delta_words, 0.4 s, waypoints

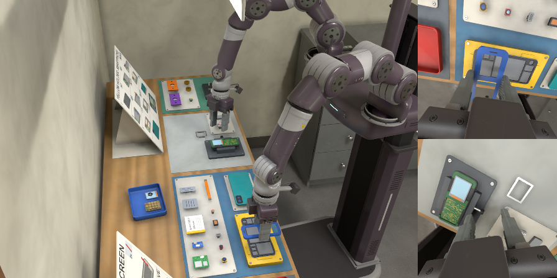R 45 1005 1410, -3 99 -15, -74 8 67, 47. L 157 971 856, 0 100 0, -16 0 99, 46. Base. Camera 1070, 0 61 80, 100 -1 0

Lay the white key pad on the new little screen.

R right 6 down 1 away 54 tipnear 5 ccw 30 tipleft 4 L right 0 tipaway 0 close 10 B500500500
